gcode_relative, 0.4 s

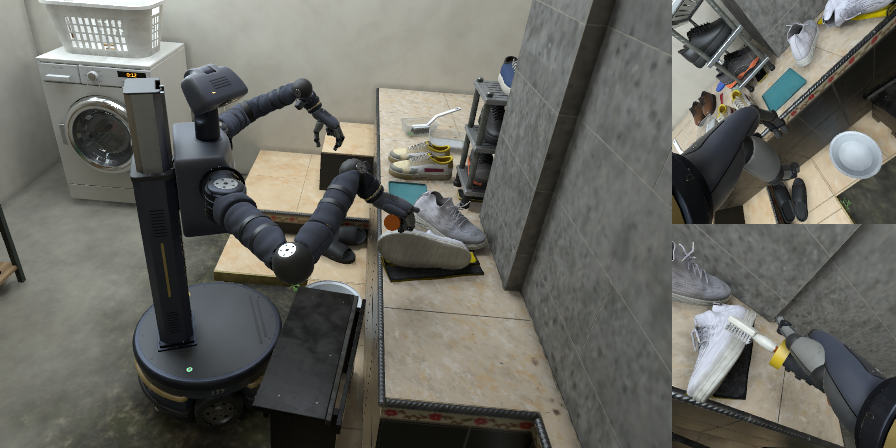R 520 -376 834, 17 -11 -98, 89 -41 20, 0, tips 66 96 78, 21 45 90, 5 41 84, -11 40 79, -29 45 71. L 490 241 836, 0 0 -100, -87 49 0, 50, tips 15 -14 124, 23 -79 125, 6 -79 125, -10 -40 66, -22 -39 60. Base. Camera -25 -1408 1564, 28 80 -53, 95 -29 6

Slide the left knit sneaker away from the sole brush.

T2 G91 G1 X0.0 Y0.0 Z0.0 A0.0 B0.0 C0.0 S49.7
M100 (base) 1.5 0.0 -0.8
